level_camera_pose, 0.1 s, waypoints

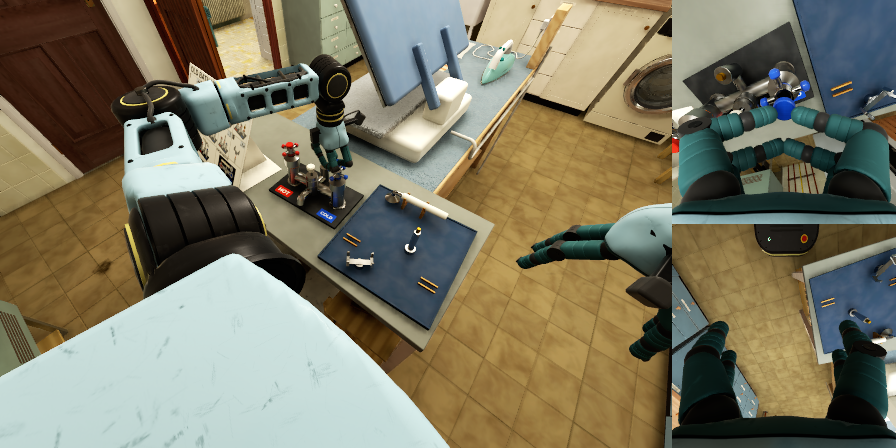R 301 300 120, 0 100 0, -59 0 81, 112, tips 19 -66 131, 19 66 131, -19 66 131, -19 -66 131. L -13 461 526, 0 100 0, 50 0 -87, 11, tips 19 14 109, 19 -14 109, -19 -6 108, -19 6 108. Base. Head 54 53. Camera 632, 0 81 59, 100 0 0
R575575280500600500441500581112t500500500i500500500m500500500r500500500 L497615381500600500550500413011t500500500i500500500m500500500r500500500 B500500500 E500500

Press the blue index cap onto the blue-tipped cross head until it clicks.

L497619381501600500550499414000t500495497i500507496m500504497r500496497 E497500
